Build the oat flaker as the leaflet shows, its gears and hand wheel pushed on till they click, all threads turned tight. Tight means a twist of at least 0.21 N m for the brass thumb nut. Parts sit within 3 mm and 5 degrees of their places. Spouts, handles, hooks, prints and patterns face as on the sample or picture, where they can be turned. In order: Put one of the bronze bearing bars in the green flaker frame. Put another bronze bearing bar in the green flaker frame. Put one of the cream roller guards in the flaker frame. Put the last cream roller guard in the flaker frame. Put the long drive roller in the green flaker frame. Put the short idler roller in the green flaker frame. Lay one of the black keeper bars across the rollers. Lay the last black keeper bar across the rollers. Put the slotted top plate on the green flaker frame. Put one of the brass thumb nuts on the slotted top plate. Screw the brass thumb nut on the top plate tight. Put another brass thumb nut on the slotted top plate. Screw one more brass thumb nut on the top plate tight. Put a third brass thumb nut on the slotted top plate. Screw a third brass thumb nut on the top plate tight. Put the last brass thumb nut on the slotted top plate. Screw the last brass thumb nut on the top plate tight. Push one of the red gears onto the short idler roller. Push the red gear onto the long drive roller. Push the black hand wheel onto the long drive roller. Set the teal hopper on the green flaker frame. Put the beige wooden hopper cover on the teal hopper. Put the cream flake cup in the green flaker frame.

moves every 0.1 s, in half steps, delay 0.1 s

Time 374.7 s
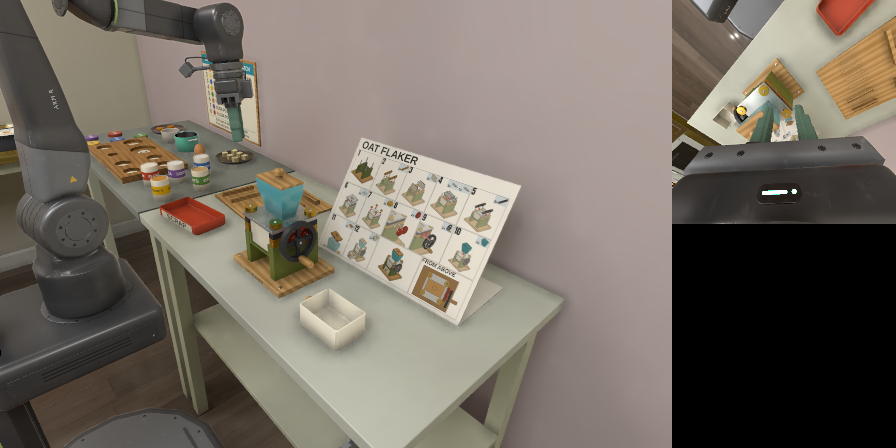C528 R450567480510599491493510599030e379482426

B500458500
B500451500
B500445500
B500440500
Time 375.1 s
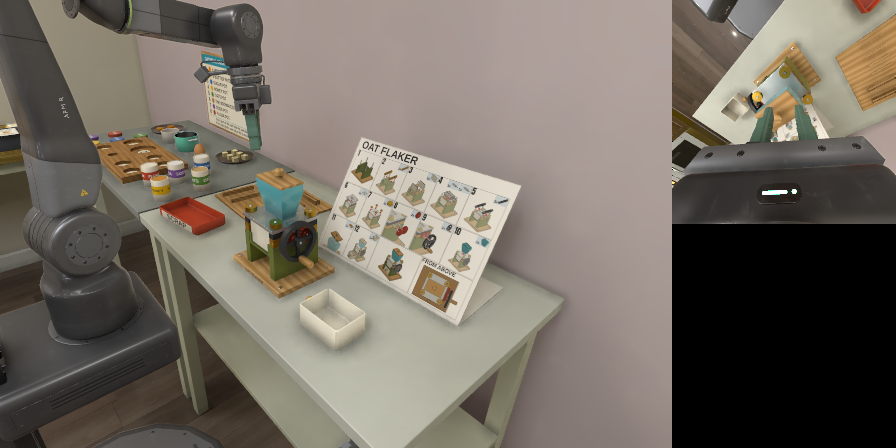C528 R464567464510599491493510599030e393482410

B500437500
B500434500
B500432500
B501432500
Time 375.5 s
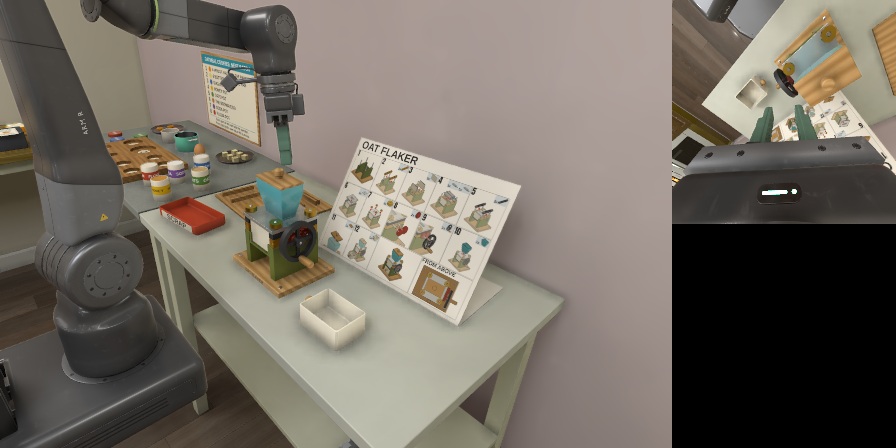C528 R483567441510599491493510599030e412482388

B501433500
B500435500
B500439500
B500443500
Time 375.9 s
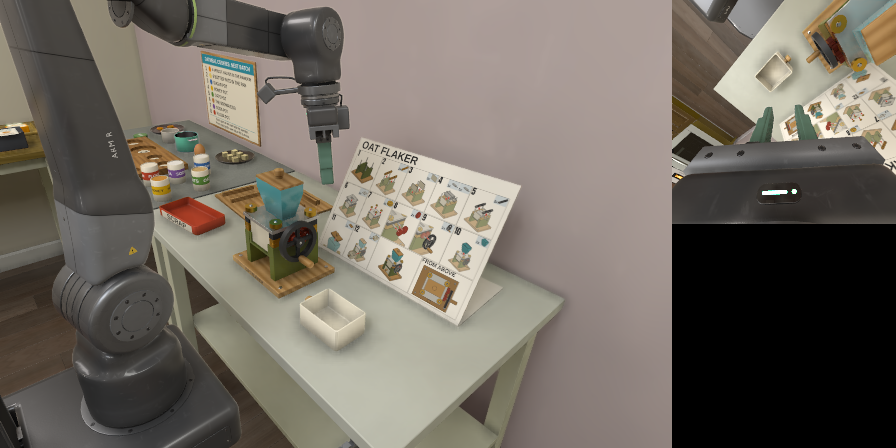C528 R502567419510599491493510599030e431482366

B500449500
B500455500
B500462500
B500470501
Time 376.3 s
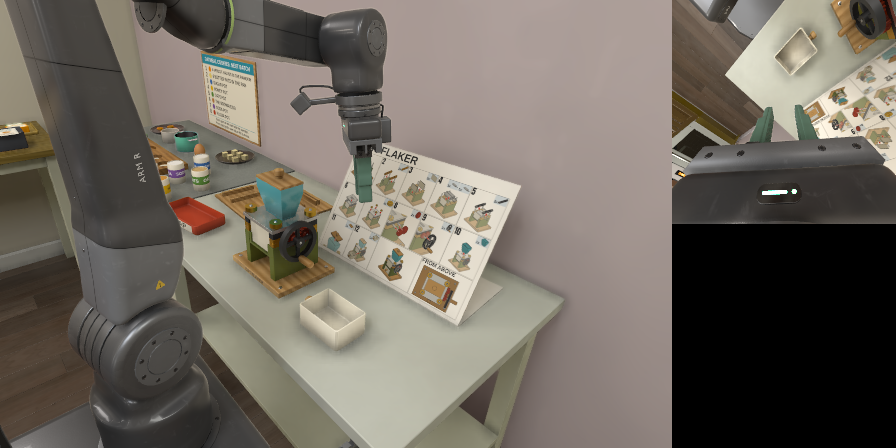C528 R516567404510599491493510599030e444482351

B500479500
B500488500
hold
hold
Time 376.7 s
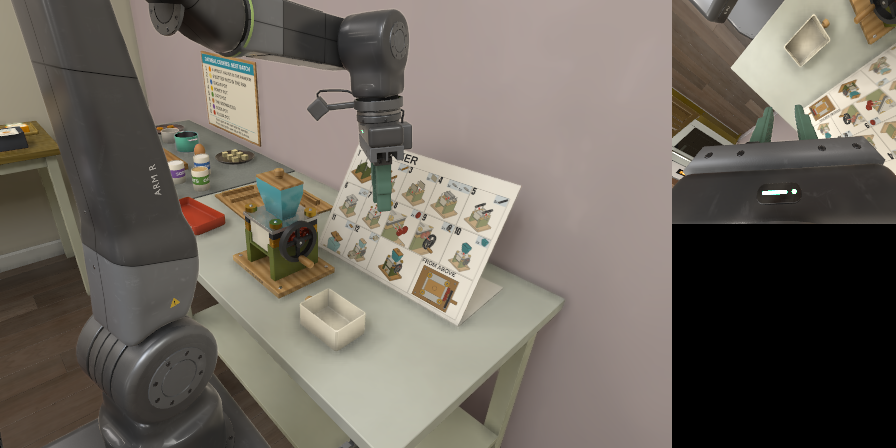C528 R520567399510599491493510599030e448482346

hold
hold
hold
R494508504500502500540
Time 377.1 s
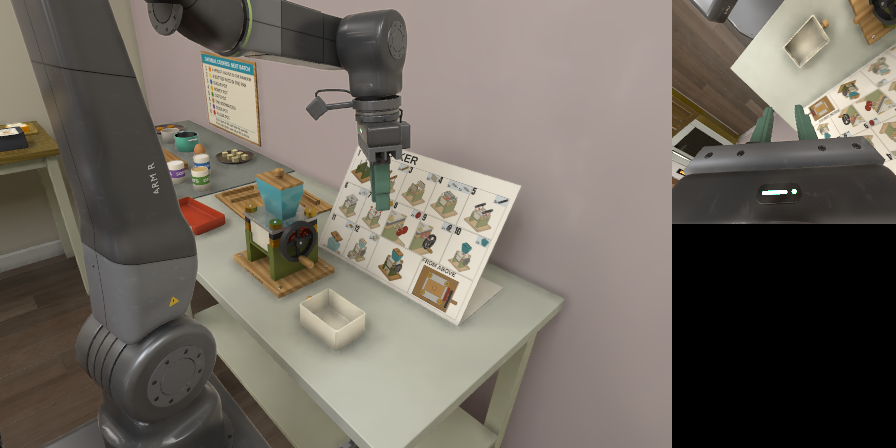C528 R519567399510599491493510599030e448482346

R487520509500506498540
R477536517500514498540
R466552524500522496540
R460564532500530494540
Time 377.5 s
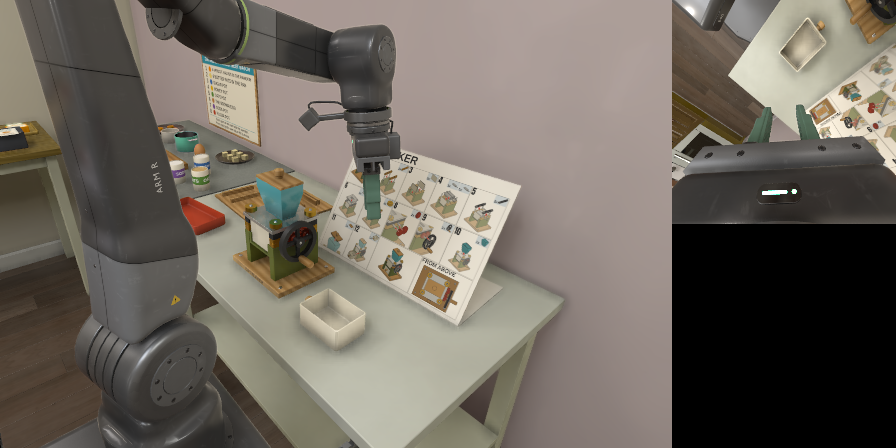C528 R515575403511599490503510599056e449482348

R454572535500538492540
R452576537501544490523
R454576535501548490500
R454578533503548490500
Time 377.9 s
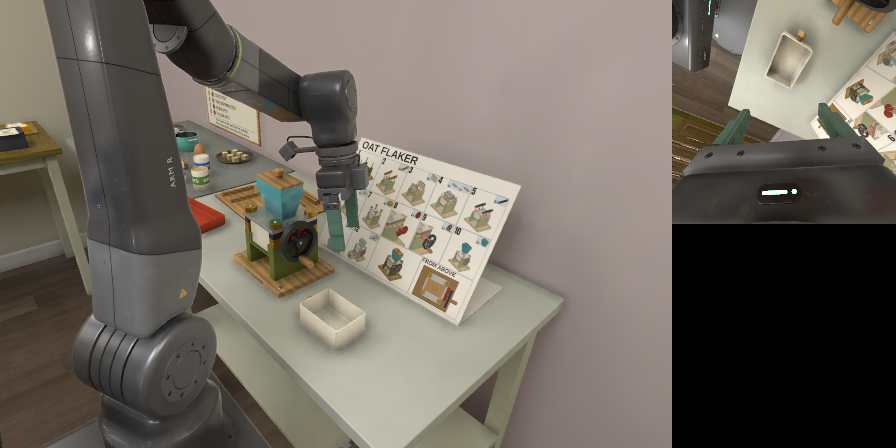C528 R504592411514598485536509593097e452483357

R456580533503548488500
R458582529503546488500
R464582526505540490500
R475578516504532492500
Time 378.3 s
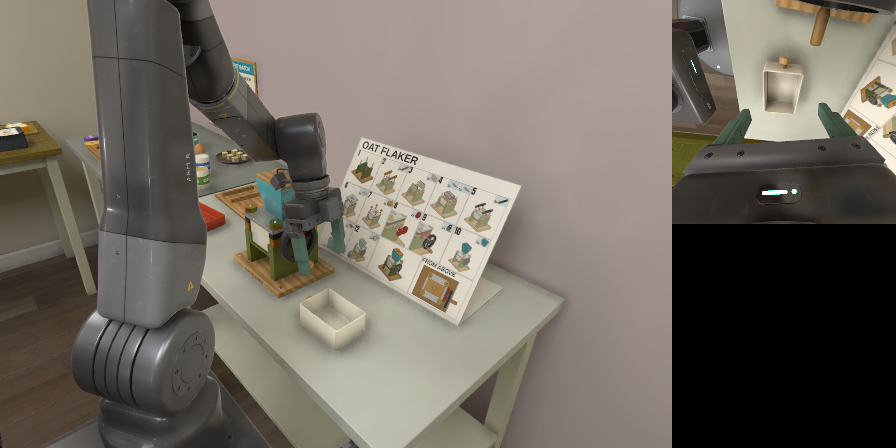C528 R495610418517597482565503576097e454487373

R486570507502524494500
R494550502502514498500
R500530496
R502512494
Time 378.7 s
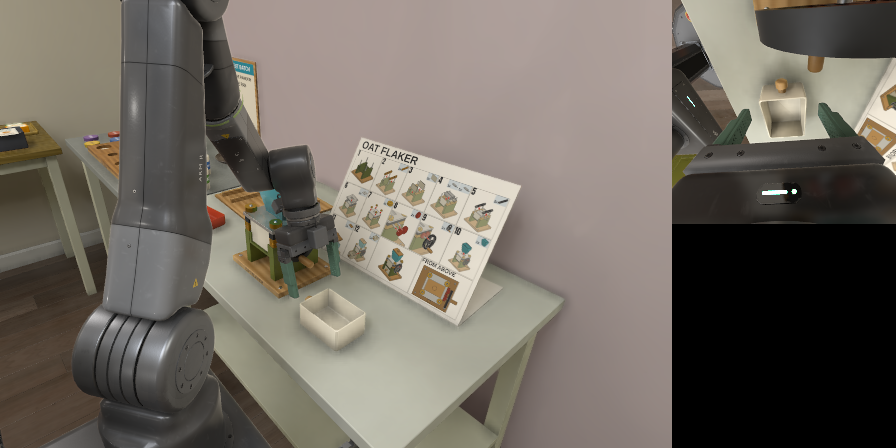C528 R494622419517597481574500567097e456490384

hold
R500500498
hold
R500500498
R502510494
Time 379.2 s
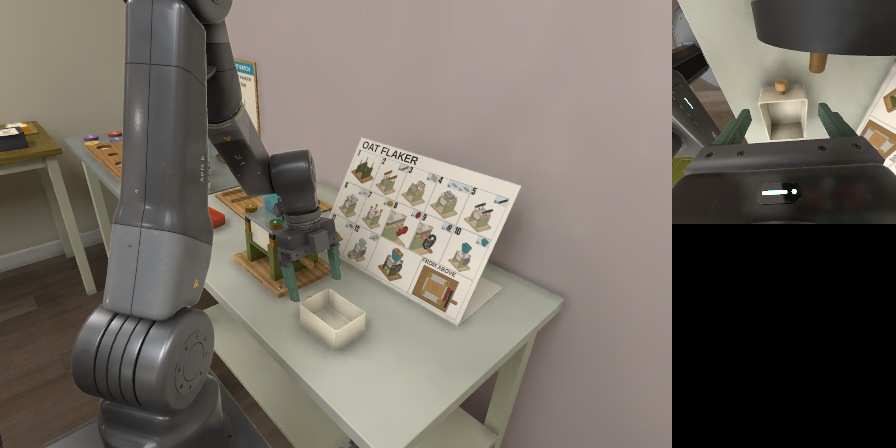C528 R494623419517597481574500568097e456491385

R504522492
R507530490
R507532490500500498500
R504528492
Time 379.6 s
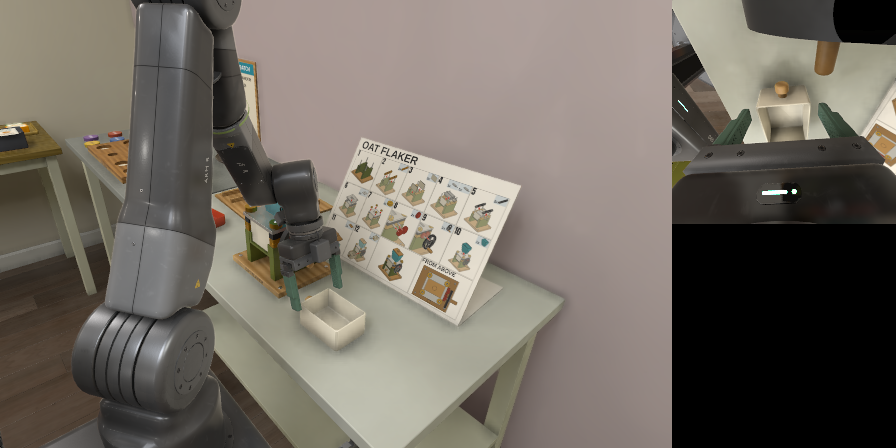C528 R495629417518597481574500568097e458493390

R502520494
R502510496
hold
hold
